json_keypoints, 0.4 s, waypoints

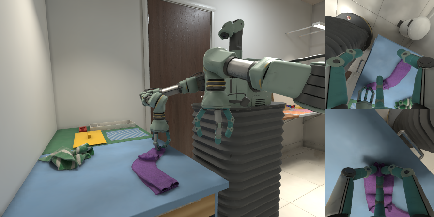R 396 -128 812, 0 0 -100, -18 98 0, 11, tips 0 -16 142, 11 6 141, -10 6 141. L 341 198 950, 0 0 -100, 57 82 0, 90, tips 0 53 146, 46 -26 146, -46 -27 146. Base. Camera 734 607 1104, -44 -89 -11, -90 44 -2
{"right": {"points": [395.9, -128.0, 932.4, 398.8, -143.6, 812.5, 393.1, -113.0, 812.4], "thumb": [0.0, -16.3, 142.0], "index": [10.7, 6.0, 140.7], "middle": [-10.5, 5.9, 140.8]}, "left": {"points": [341.1, 197.8, 1070.5, 372.6, 242.7, 950.4, 309.5, 152.7, 950.6], "thumb": [0.0, 53.2, 146.2], "index": [45.6, -26.3, 146.4], "middle": [-45.8, -26.6, 146.3]}, "base": [0.0, 0.0, 0.000]}

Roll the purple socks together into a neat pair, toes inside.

{"right": {"points": [399.2, -124.7, 929.8, 401.0, -134.8, 809.8, 397.3, -115.2, 809.8], "thumb": [0.0, -1.6, 136.3], "index": [-5.9, -3.6, 131.5], "middle": [5.9, -3.2, 131.2]}, "left": {"points": [340.9, 197.8, 1070.7, 372.4, 242.7, 950.7, 309.3, 152.6, 950.8], "index": [46.5, -26.9, 146.3], "middle": [-46.2, -26.5, 146.2]}, "base": [0.1, 0.0, 0.000]}
